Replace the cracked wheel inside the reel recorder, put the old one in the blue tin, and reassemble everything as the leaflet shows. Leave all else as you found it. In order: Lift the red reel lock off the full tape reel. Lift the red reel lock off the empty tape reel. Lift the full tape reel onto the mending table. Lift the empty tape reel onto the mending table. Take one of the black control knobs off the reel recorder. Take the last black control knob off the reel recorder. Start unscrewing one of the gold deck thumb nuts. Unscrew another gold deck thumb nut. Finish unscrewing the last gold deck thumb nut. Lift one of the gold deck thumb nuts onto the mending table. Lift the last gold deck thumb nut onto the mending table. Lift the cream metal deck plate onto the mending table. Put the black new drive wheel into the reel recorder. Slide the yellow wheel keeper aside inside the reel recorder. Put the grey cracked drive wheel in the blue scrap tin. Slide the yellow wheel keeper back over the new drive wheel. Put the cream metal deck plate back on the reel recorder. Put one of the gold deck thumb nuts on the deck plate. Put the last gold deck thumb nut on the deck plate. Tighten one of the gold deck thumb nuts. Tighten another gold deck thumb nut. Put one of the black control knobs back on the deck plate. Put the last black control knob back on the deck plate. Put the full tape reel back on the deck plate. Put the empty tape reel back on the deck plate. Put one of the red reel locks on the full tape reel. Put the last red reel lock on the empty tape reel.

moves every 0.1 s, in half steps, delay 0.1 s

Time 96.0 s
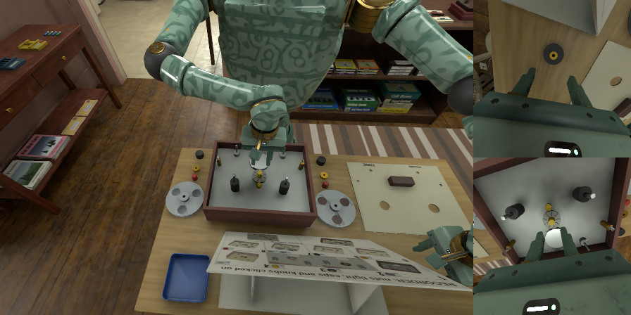C553 R516634344500600500400500507032e456574375 L615655278500600500500500600064e629579341

R503504492
hold
hold
R505522493 L486518488
R506542489 L470532487
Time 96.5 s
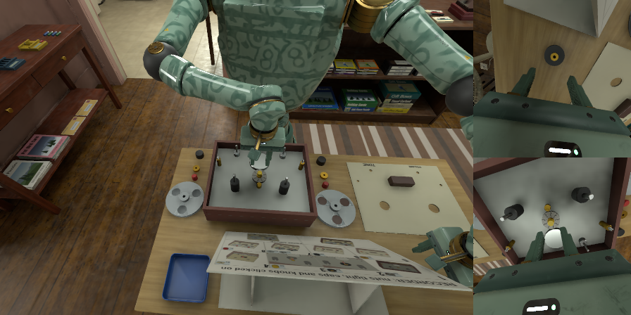C553 R516634344500600500400500507032e456574375 L615655277500600500500500600064e628579340

R504560488 L470558487
R503566492 L482576487
R503552494 L494566485
R503530494 L503542484
R503514494 L509522483
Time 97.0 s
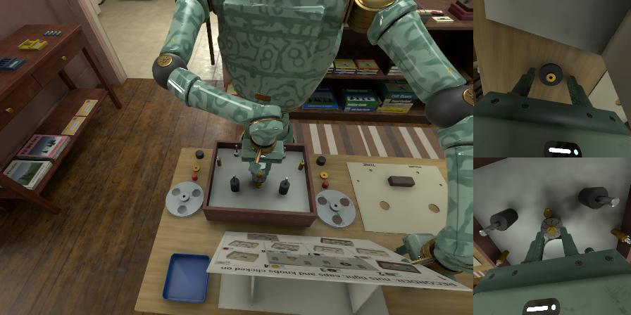C553 R516648343500600500400500507032e459583377 L608668277500600500501500600064e619587338

R501508494 L513514484
hold
R501506492502500500468 L511510484500498498467
hold
R503504494
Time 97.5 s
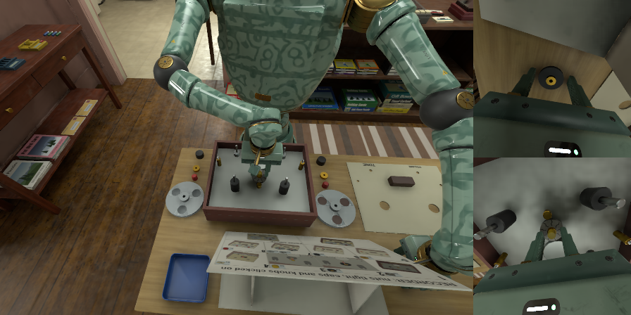C553 R516649343500600500400500507014e459583377 L608669277500600500500500600045e618587338

hold
hold
hold
R503494494 L509488485500494500500
R501486494 L508464487502488500500
R490476498 L504442488502480500500
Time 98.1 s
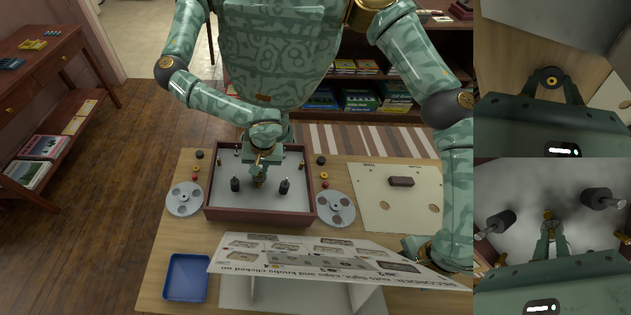C553 R516647343500600500400500507014e458582376 L609666277500600500497500600045e621585339

R475476502 L502434490502470500500
R450486510 L499430494502466500500
R428500516 L496430501502464502500
R426516516 L488434514502464500500
R439530514 L479442529502464500500
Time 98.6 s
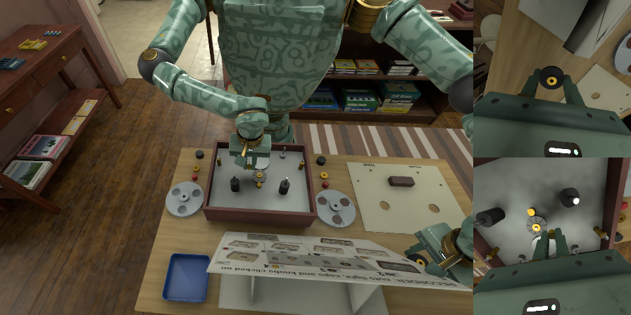C553 R503643347500600500400500507014e444579381 L608647279500600500468500595045e632574342

R466544507 L473454540502464500500
R490550498e464532533 L468464547502464502500e546456528
R499540496 L463474553504464503500
R501524494 L460484558504464503500
R501512494 L458492560502464500500
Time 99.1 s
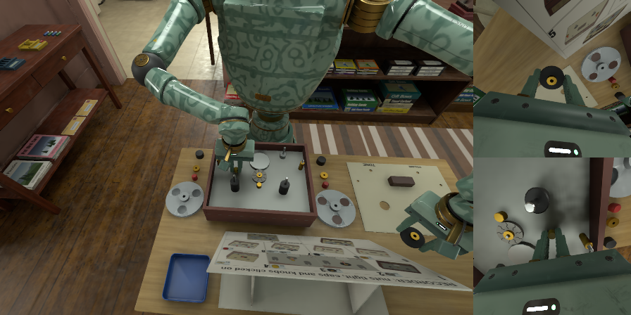C553 R497652349500600500400500507014e441585384 L599635292500600499438500578045e642567348

L458496560502464500500
L458500560504464503500
L458504560504464503500
L456506560502464500500
L456504560502464500500
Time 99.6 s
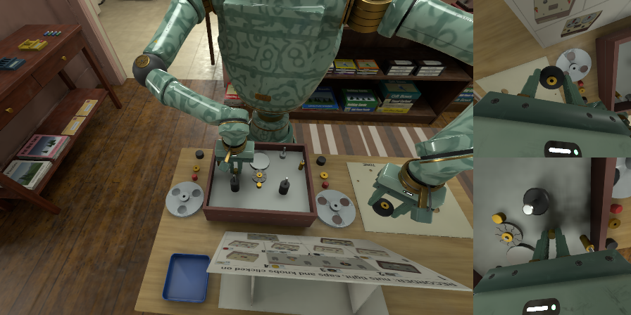C553 R497653349500600500400500507014e441585384 L587633310500600500415500553045e645565351

L458504560502464502500
L460506560502464502500
L458506560502464500500
L458506558502466500500
L463506551502470502500
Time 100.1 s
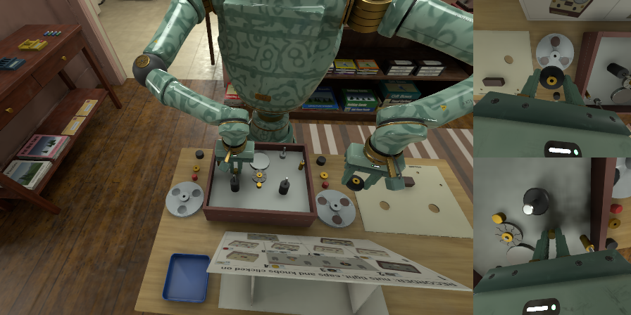C553 R497653349500600500400500507014e441585384 L575633327500600499402501521045e644566350

L471506540502476502500
L484504522504486501500
hold
hold
hold
